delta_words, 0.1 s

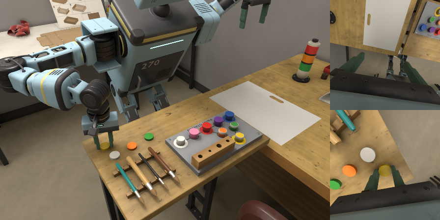R -212 595 603, -2 100 0, -97 -2 -24, 34. L 353 294 991, 0 100 0, -83 0 -56, 110. Base. Camera 610, 0 59 80, 100 0 0

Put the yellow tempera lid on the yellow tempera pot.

R right 33 up 21 tipaway 0 close 33 L right 0 B500500500
